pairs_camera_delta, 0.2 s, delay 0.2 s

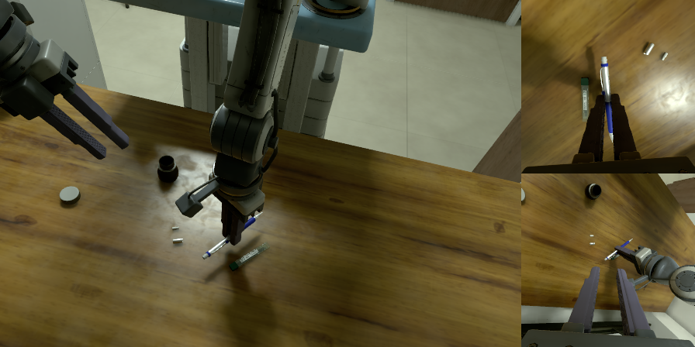R -194 -38 515, 40 53 75, 90 -38 -21, 24. L -49 102 684, -11 63 77, -70 -60 40, 9. Camera 1386, 9 -63 -77

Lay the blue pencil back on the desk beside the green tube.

L: position x=-1 y=+16 z=+20 rotation rx=+0.6 ry=+0.3 rz=-1.2 grip=-9
